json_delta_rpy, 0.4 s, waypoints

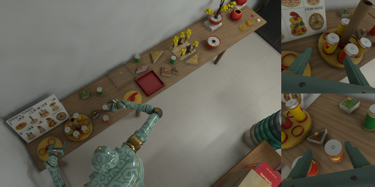R 514 -358 144, 65 39 -65, 51 -86 0, 70. L 557 128 191, 54 -64 -55, -76 -65 0, 70. Base. Camera -123 7 1942, 25 -34 -91, -75 -66 4

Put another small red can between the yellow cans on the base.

{"right": {"position": {"x": -2.2, "y": -9.3, "z": -13.7}, "rotation": {"roll": -0.3, "pitch": 0.4, "yaw": -1.5}}, "left": {"position": {"x": 0.5, "y": 0.2, "z": -0.3}}, "base": {"forward": 0.0, "left": 0.2, "turn_left": 0.0}}
